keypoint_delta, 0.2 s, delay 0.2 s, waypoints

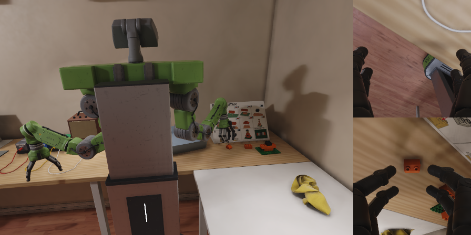R 333 611 1234, 18 96 -20, 74 0 67, 46, tips 19 -31 146, 18 31 147, -18 31 146, -18 -31 146. L -743 609 910, 0 100 0, 82 0 58, 126, tips 18 74 147, 18 -74 147, -18 -74 147, -18 74 147. Base. Camera 673, -1 33 94, 100 4 0

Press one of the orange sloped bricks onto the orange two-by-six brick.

R518530479497500499503500505t500500500i500500499m500499500r500500500 L501500500 B501500500
